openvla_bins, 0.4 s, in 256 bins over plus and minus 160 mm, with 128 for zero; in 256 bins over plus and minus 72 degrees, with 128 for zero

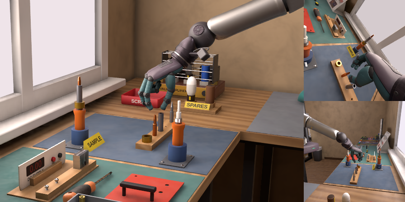R 13 12 1437, -11 96 26, -96 -4 -28, 25, tips 15 27 124, 23 66 125, 6 67 125, -10 40 66, -22 39 60. Camera 471, 2 -97 -25

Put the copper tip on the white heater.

128 130 128 128 128 128 64 128 129 128 128 128 128 128 128 128 128 128 128 128 128 128
